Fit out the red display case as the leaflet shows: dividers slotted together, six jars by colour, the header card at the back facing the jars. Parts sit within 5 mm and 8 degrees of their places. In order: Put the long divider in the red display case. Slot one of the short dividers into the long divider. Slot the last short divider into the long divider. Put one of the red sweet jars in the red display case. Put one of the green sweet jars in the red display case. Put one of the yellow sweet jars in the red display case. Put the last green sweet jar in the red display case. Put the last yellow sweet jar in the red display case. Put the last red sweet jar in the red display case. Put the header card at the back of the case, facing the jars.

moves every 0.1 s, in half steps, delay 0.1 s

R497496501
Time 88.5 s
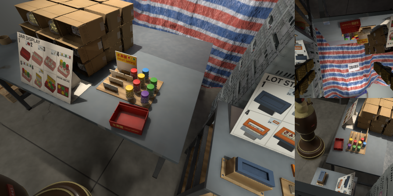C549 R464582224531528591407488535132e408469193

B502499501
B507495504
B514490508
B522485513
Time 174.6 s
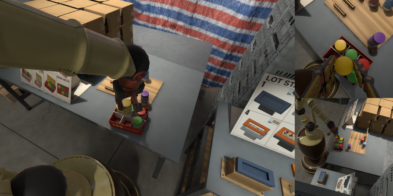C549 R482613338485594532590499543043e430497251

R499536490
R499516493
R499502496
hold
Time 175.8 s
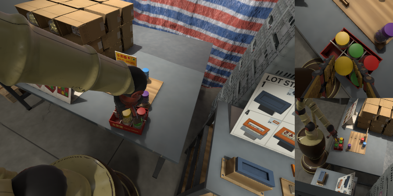C549 R481625337485594531590500544043e434498255

R500532497
R500530497
R500526497
R500520497
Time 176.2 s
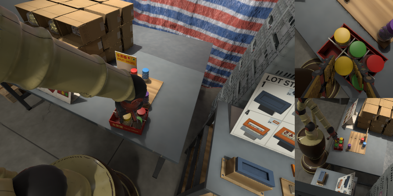C549 R481632337485594531590500544043e437499259

R500514497
R500506497
hold
hold
R500500497500500500510
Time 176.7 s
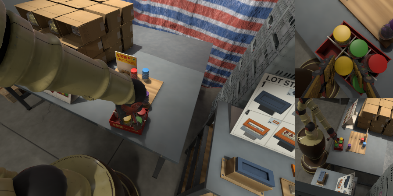C549 R481635337485594531590500544043e439500260

R500500497500500500508
hold
hold
hold
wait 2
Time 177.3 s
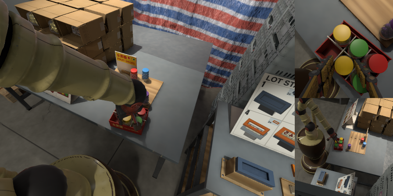C549 R481636337485594531590500544051e439500261

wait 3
R500482500
R500464500
R501444507500504500500
R502436517500510500513
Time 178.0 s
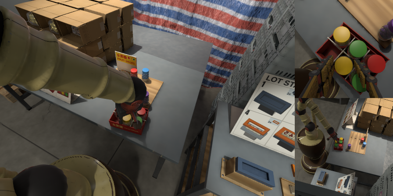C549 R481632337485594531590500544051e437500259

R503444551500516500500
R503462584500522500500
R504478606500524500500
R506484611501524501500
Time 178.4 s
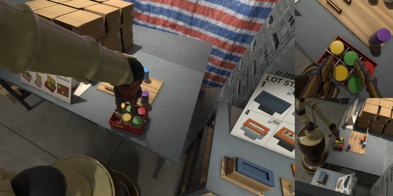C549 R482622346489594532594500534051e437497258

R504484609503524500500
R504486609503524500500
R504488609503524500500
R504490609503524500500
